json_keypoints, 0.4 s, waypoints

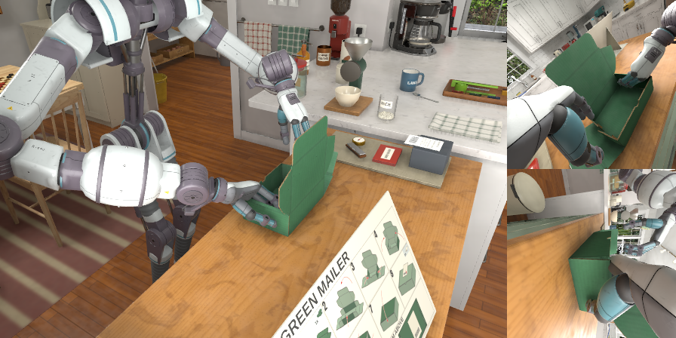R 672 -263 39, 80 3 -59, -1 100 5, 3, tips 21 50 151, 30 74 152, 6 73 155. L 615 -7 141, 6 0 -100, -84 54 -4, 68, tips 21 -17 154, 30 -99 155, 6 -112 154. Base. Camera 1045 -1024 725, -42 74 -52, 88 48 -2
{"right": {"points": [575.6, -267.3, 110.6, 672.1, -274.9, 38.8, 672.0, -251.8, 39.9], "thumb": [20.9, 50.3, 150.5], "index": [30.2, 74.3, 152.4], "middle": [6.4, 73.4, 155.3]}, "left": {"points": [607.9, -7.5, 261.1, 577.5, 16.7, 139.3, 651.5, -30.9, 143.3], "thumb": [20.8, -17.1, 153.7], "index": [30.0, -98.9, 154.6], "middle": [5.9, -112.2, 154.4]}, "base": [0.0, 0.0, 0.000]}

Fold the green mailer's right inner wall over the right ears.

{"right": {"points": [574.0, -267.3, 106.5, 671.4, -273.4, 36.0, 671.3, -253.4, 36.9], "thumb": [23.5, 71.2, 141.6], "index": [29.9, 66.2, 149.4], "middle": [6.4, 59.7, 148.8]}, "left": {"points": [618.2, 10.5, 264.4, 603.0, 40.4, 142.4, 653.9, -21.7, 147.3], "thumb": [21.9, -23.1, 152.7], "index": [30.1, -94.9, 154.6], "middle": [5.9, -106.3, 154.5]}, "base": [-0.1, 0.0, 0.000]}
